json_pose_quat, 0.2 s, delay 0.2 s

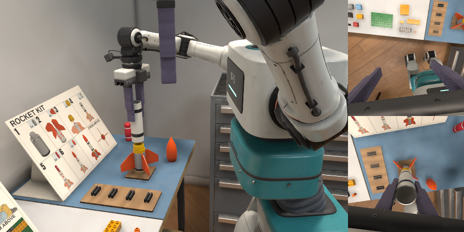R 426 -242 226, 0 0 -100, -52 -85 0, 41. L 302 168 472, 0 0 -100, 0 -100 0, 128. Base. Camera 292 736 590, 0 -93 -35, -100 1 -3
{"right": {"position": [0.426, -0.242, 0.226], "rotation": [0.001, 0.962, -0.272, 0.001], "gripper": 0.041}, "left": {"position": [0.302, 0.168, 0.472], "rotation": [0.000, 1.000, 0.001, 0.000], "gripper": 0.128}, "base": [0.000, 0.000, 0.000]}

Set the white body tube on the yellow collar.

{"right": {"position": [0.426, -0.242, 0.216], "gripper": 0.028}, "left": {"position": [0.301, 0.168, 0.472]}}
